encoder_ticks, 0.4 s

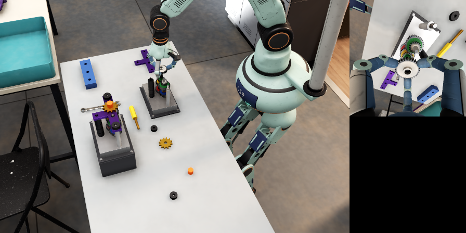R joints 25 18 114 5 40 -17, 385 -181 152, 0 0 -100, 98 -20 0, 43, tips 0 -30 132, 25 15 132, -26 14 132. Torso joints 275. Base. Camera 899 843 1147, -33 -58 -75, -87 49 1
2328,2255,3347,2105,2506,1856,43,0,-30,132,25,15,132,-26,14,132,275,0,0,2048

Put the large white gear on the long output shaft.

2326,2289,3358,2110,2461,1851,28,0,-27,131,21,12,130,-22,12,130,275,0,0,2048
